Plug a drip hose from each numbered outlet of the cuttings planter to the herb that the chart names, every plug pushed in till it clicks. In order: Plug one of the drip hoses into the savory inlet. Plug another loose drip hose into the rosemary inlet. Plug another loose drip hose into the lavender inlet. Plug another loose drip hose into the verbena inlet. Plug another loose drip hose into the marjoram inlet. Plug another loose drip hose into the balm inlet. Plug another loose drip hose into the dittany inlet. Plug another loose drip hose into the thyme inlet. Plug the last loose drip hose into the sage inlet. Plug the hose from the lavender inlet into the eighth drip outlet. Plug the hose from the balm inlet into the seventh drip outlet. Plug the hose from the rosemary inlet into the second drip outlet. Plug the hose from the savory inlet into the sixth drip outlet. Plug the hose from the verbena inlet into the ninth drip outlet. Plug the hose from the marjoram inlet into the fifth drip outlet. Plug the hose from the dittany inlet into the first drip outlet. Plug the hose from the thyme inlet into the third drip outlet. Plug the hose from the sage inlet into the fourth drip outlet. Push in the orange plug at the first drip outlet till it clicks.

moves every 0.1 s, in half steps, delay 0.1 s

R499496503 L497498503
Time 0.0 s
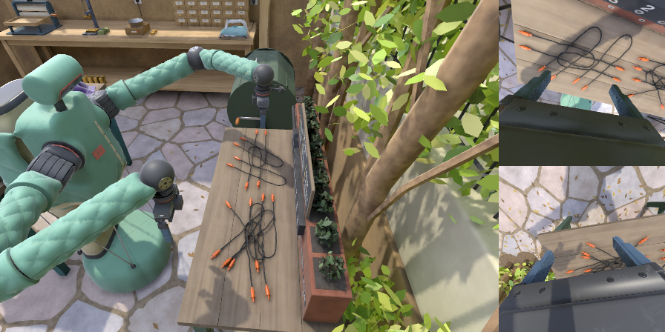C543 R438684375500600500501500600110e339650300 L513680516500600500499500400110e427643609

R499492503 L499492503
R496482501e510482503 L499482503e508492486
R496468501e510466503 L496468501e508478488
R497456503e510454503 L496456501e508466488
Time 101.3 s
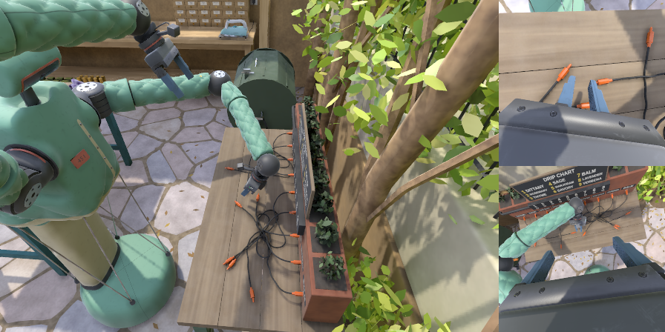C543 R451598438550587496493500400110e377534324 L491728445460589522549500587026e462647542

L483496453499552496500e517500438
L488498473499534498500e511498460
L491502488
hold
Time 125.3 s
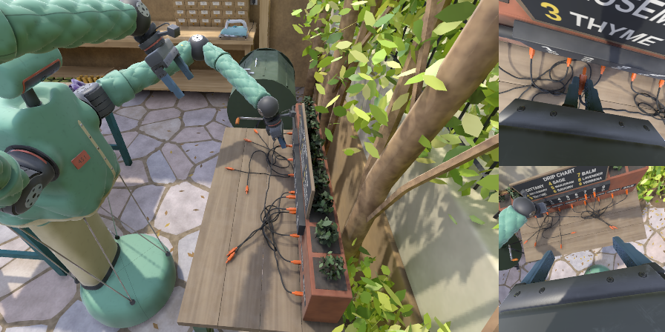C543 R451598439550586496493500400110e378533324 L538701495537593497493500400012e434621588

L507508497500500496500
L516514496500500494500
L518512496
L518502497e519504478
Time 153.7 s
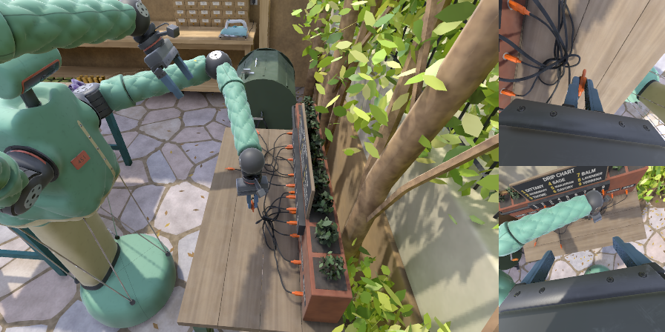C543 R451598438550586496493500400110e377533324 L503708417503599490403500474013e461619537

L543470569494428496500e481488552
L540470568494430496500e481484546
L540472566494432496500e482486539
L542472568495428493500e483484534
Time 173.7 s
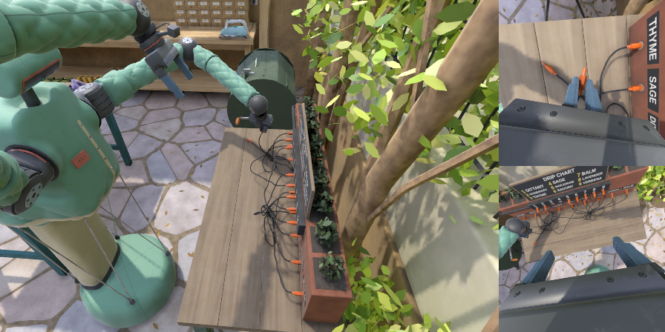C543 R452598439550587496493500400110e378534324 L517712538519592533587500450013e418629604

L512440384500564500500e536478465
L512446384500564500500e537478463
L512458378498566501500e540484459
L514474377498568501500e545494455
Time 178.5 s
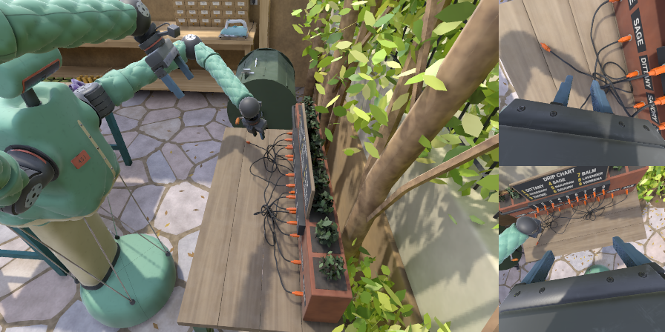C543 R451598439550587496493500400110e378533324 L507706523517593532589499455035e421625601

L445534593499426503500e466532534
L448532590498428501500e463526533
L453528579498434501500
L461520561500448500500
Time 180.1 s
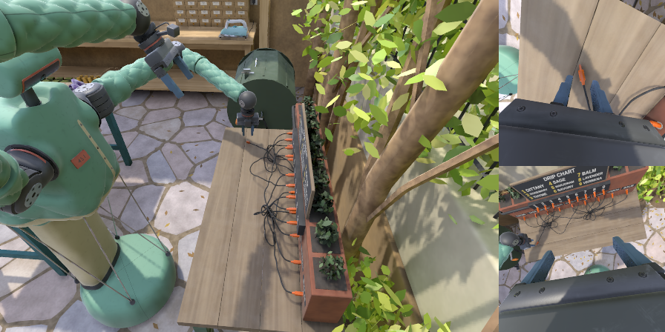C543 R451598439550586496493500400110e378534323 L495729550500600501600500502035e396641620

L502556489491506499500
L498540490496502500465
L498516494
hold
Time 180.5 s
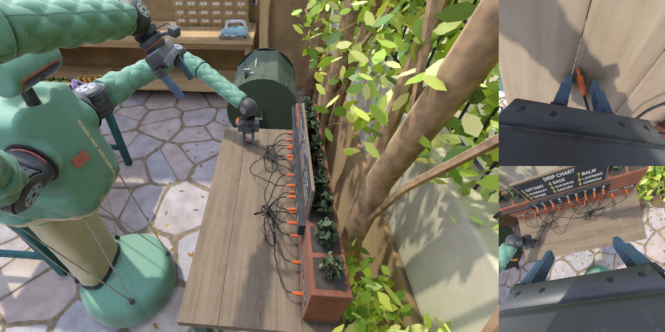C543 R452598438550587496493500400110e378534323 L496739549500600496600500499035e397643620

hold
hold
hold
hold
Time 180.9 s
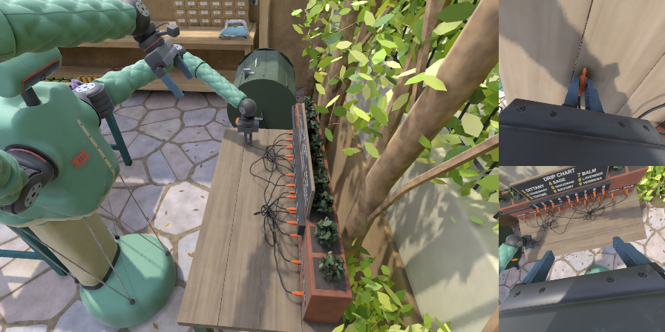C543 R451598439550586496493500400110e378534323 L496739549500600496600500499013e397643620

hold
hold
hold
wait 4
L498476501
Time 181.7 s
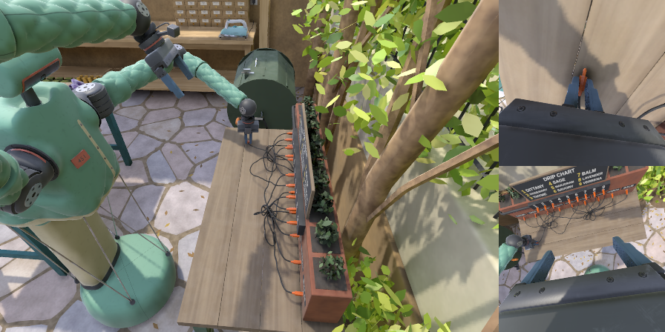C543 R451598439550587496493500400110e378534323 L496739549500600496600500499013e397643620

L498452501502502499500
L505432485504512500500
L515422460506524500500e540474476
L526428426510540498500e566468460
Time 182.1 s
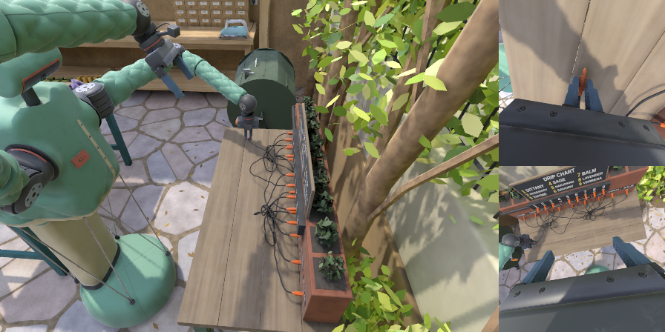C543 R451598439550586496493500400110e378534323 L497728547500600498600500493013e398640619

L534438402514554497500e588470444
L537446392516558496500e593470435
L536444391514558493500e588470433
L535446393512558491500e578468435
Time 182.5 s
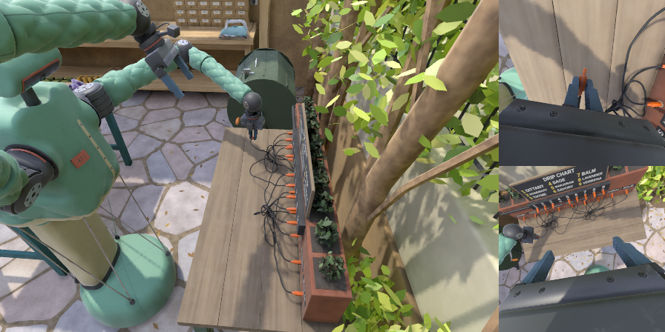C543 R452598438550587496493500400110e378534323 L504716527503600507589500455013e415632607

L535446393511558489500
L534450391511558489500
L537454386510562488500e571478427
L537462388508560486500e565478427
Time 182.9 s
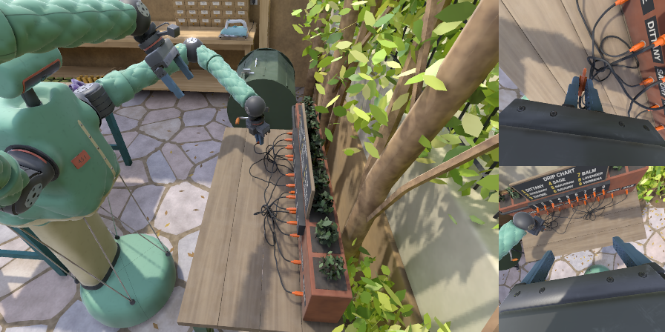C543 R451598439550586496493500400110e378534324 L512706504515598512562500421013e429626593

L540468385507562485500e558484432
L541476387504562483500e554494433
L543484386503562484500e552502434
L548488399501554485500e548506435
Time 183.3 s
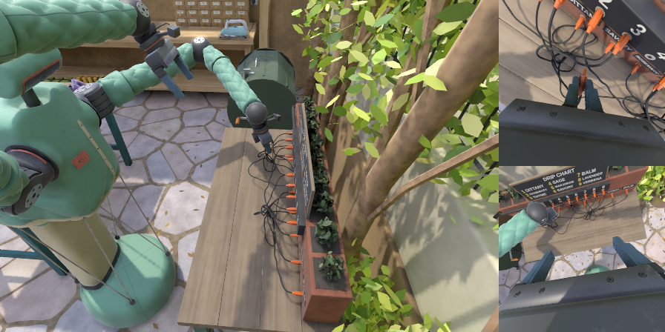C543 R452598438550587496493500400110e378533324 L522700480530595506520500402013e441623580

L555494413500546487500e543512439
L553500446499526492500e534518453
L543506478499510496500e525518465
L524504495
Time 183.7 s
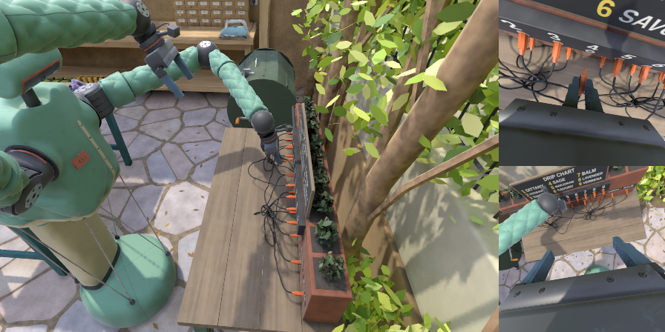C543 R452598438550587496493500400110e378533324 L533700465537593498493501400013e447624571

hold
hold
hold
L499498498
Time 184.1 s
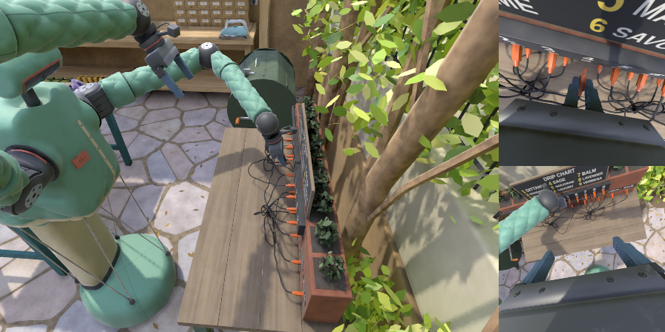C543 R451598439550586496493500400110e377533324 L535701465537593497492500400013e447624570

L505506496
L513512495499500498500
L516510496
L516502498
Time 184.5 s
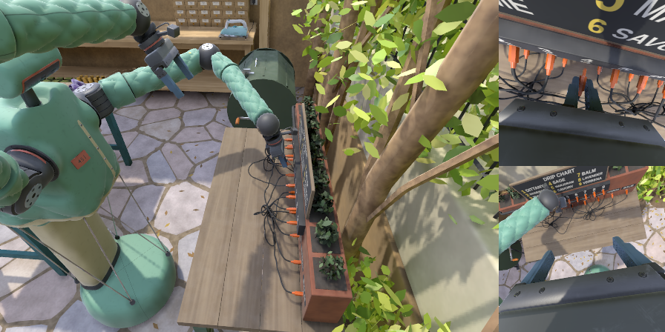C543 R452598438550587496493500400110e378533324 L538703464538593497492500400013e448626569

L516496498
L514496497501500502500
L518494497
L519492495499498498500
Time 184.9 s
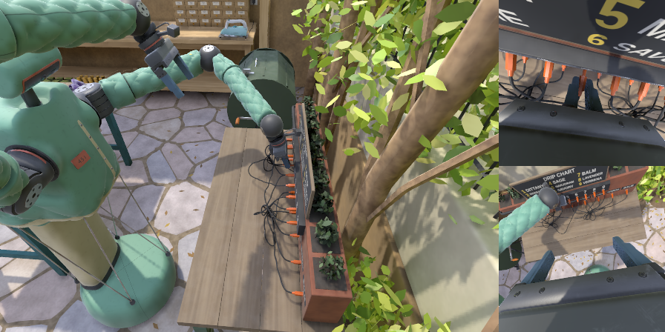C543 R451598439550586496493500400110e378533324 L541704464536593497492500400013e450627567

L513492495
L511492496500500494500
L509494497498500488500
L509494497497500486500
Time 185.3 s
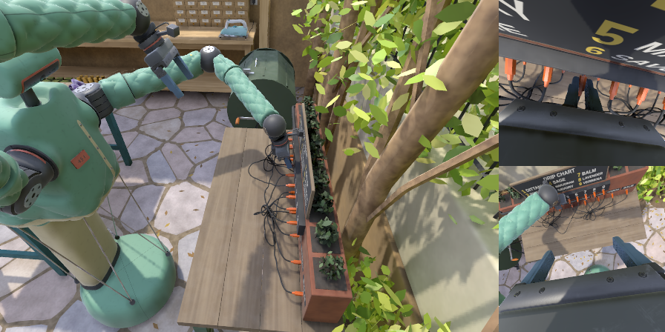C543 R451598439550586496493500400110e378533324 L542704464536593498493500400013e450627566

L506492498498500490500
hold
hold
L505492496e508500486
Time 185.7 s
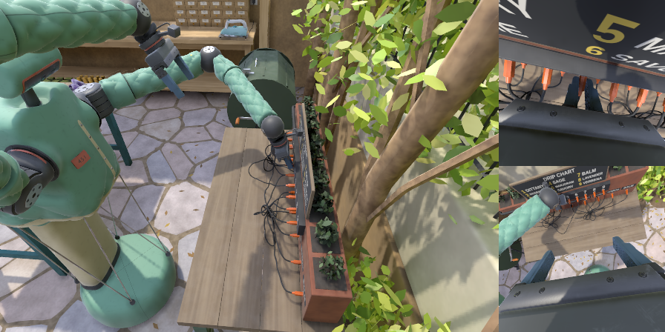C543 R452598438550587496493500400110e378533324 L543704464540591497493500400013e449627568

L507492495
hold
hold
L502494499
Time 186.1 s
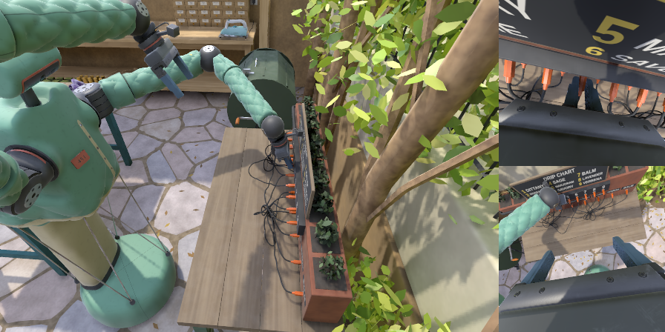C543 R451598439550586496493500400110e378533324 L543704464540592497493500400013e450627567

L499494498500500496513
L497496499
hold
hold
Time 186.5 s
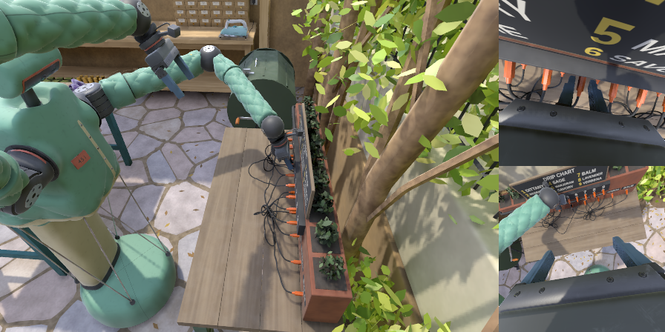C543 R452598438550587496493500400110e378533324 L543704464541591497493500400025e449626567

L496490500
L487474499
L475458503500500500515
L450454525e478484532
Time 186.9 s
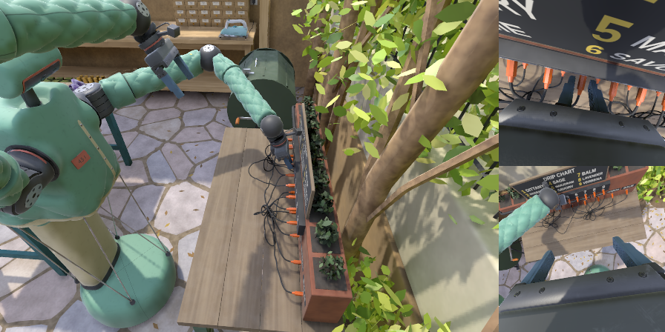C543 R452598439550587496493500400110e378533324 L541701464542591497493500400026e448625569

L423460550e458486560
L404466568501500502500e444492578
L398476576e435498584
L397482579e429502584
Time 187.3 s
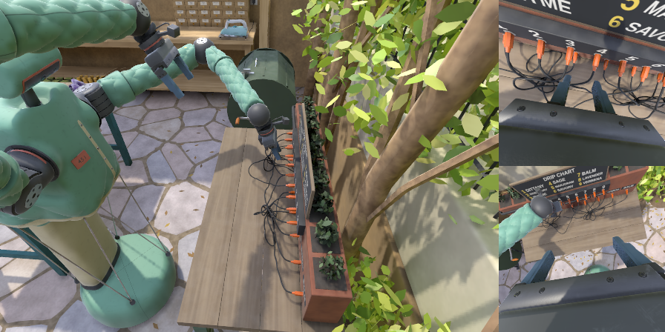C543 R451598439550586496493500400110e378533324 L525693476541591497493500400041e435621586

L394482578500500504500e424506582
L396480577e417510582
L395480580e410514580
L393480580e403516579
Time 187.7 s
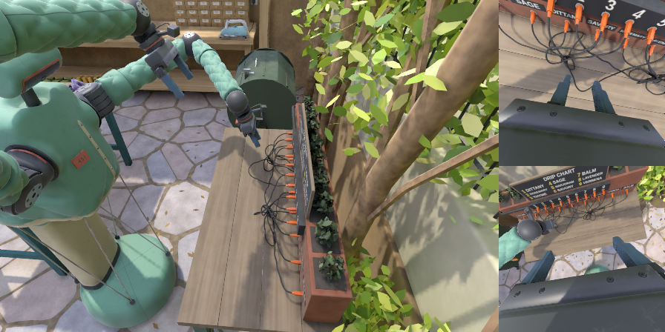C543 R451598438550587496493500400110e378534324 L503690493540591496492500400041e416623605

L391480581501500504500
L393480580
L395482580501500504500
L396482577
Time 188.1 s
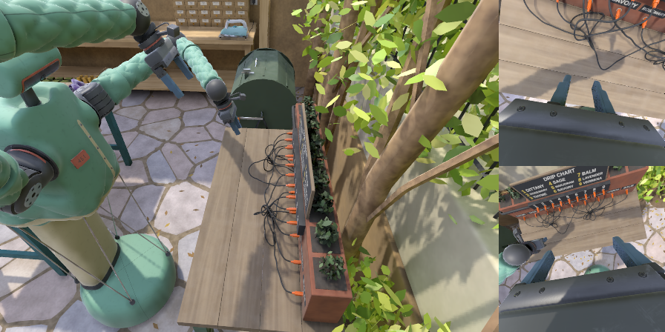C543 R451598439550586496493500400110e378534324 L480686510539592497492500400041e391629621

L404482570
L423486556501500504500
L446490539
L473494519
